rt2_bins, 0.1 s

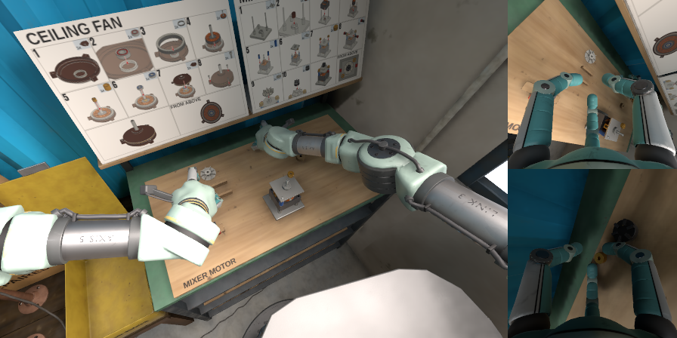R 769 -27 35, 74 -1 -68, -68 0 -74, 35, tips 0 -25 146, 22 13 146, -23 13 146. L 496 215 195, 74 0 -67, 67 -6 74, 35, tips 0 25 147, 22 -13 146, -22 -13 147. Base. Camera 186 145 683, 56 -13 -82, -24 -97 -1

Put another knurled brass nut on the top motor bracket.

0 128 128 128 128 128 128 192 128 128 128 128 128 128 128 128 128 128 128 128 128 128 128 193 128 128 128 128 128 128 128 128 128 128 128 128
